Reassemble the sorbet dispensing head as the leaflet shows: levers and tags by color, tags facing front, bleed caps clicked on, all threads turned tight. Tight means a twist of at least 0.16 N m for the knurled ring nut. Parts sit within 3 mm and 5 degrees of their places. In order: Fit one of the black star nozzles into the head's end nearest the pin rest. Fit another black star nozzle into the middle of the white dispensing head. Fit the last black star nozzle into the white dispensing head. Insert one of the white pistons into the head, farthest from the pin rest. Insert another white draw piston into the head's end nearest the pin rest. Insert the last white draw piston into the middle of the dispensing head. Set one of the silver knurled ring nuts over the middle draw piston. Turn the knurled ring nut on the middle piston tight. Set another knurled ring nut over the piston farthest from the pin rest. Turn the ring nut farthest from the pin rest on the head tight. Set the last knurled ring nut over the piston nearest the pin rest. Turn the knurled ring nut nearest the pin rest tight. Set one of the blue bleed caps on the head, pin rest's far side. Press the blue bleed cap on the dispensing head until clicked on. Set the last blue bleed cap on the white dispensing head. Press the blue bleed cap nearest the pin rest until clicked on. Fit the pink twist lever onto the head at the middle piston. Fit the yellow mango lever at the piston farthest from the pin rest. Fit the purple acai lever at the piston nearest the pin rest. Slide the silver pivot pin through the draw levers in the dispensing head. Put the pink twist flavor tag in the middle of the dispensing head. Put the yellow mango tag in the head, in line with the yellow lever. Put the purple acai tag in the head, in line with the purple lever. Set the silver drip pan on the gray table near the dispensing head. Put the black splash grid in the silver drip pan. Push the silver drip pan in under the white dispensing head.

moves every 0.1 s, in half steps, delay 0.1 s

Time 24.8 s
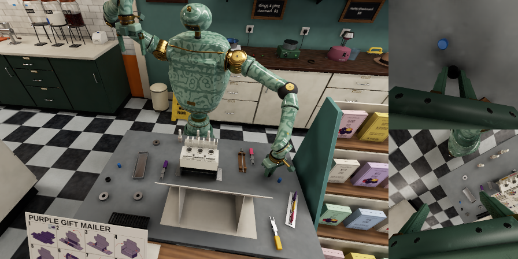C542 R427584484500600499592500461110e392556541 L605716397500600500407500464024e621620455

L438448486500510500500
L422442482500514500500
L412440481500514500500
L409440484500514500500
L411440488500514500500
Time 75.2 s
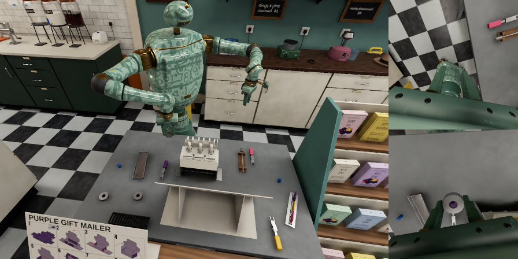C542 R469680440500600500600500506043e401602439 L585663491500600500438500421034e601606561

R561432456500486500500
R565444451500486500500
R570460446500484500500
R577476442500482500500
R582488440499482499500
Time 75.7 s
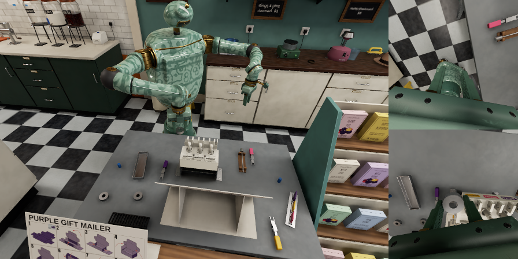C542 R486664427500600501598500519043e417594435 L585663491500600500438500421034e601606561

R583496439499482499500
R576502443499484499500
R568506449499486499500
R551510463497488497500
R527514479
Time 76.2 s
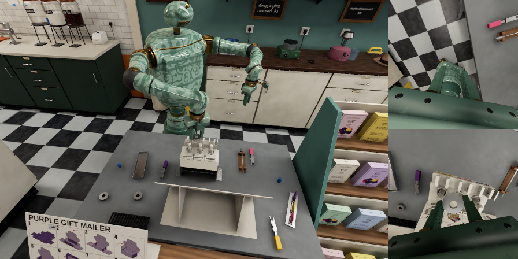C542 R507663411499600501594500534043e440594434 L585663491500600500438500421034e601606561

R510512490497498500500
hold
hold
hold
R497504500
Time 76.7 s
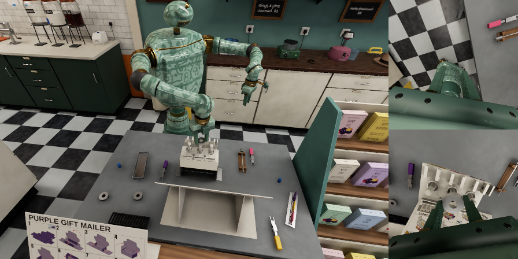C542 R511665408500600500593500537043e445596435 L585663491500600500438500421034e601606561

R494510500
R494516500
R496522501
R497528500
R497530500
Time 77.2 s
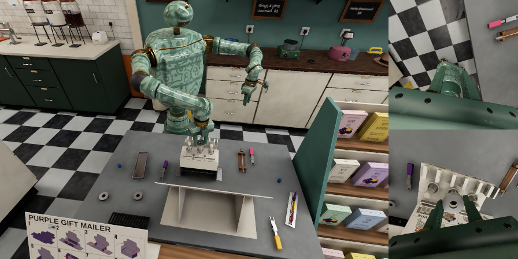C542 R510669408500600500593500537043e445598435 L585663491500600500438500421034e601606561

R499530501
R501528501
R500522500
R499514501
R499506501
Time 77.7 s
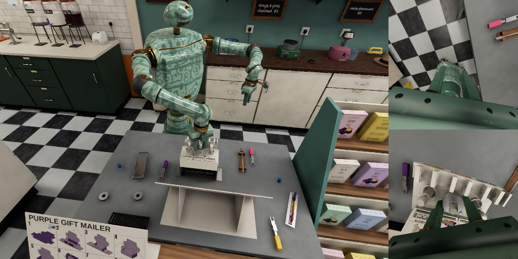C542 R510677408500600500593500537043e446602435 L585663491500600500438500421034e601606561

hold
hold
hold
R500508503
R500516503500506500500
R500512500500538500500
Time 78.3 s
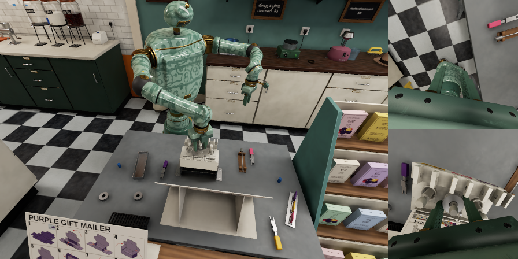C542 R510678408500600500593500537043e446603435 L585663491500600500438500421034e601606561

R500504500500574500500
R500504500500592500500
R500504500500598500500
R500504500500598500500
R500502500500590500500
